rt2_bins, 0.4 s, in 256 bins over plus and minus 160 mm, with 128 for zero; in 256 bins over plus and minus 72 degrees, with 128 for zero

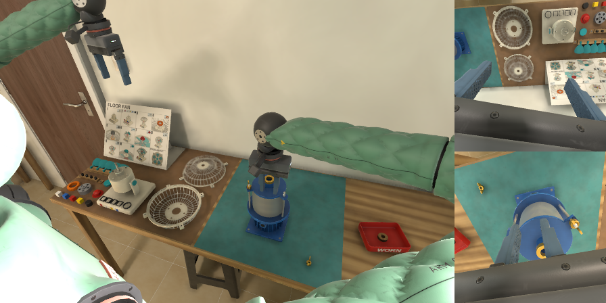R 601 -127 1026, 0 1 -100, -21 98 1, 30. L 515 349 1335, 0 0 -100, 8 100 0, 110. Base. Camera 108 -363 1571, 64 49 -59, 56 -82 -8

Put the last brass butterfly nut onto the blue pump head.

0 118 59 105 128 128 128 185 128 128 128 128 128 128 0 128 128 128
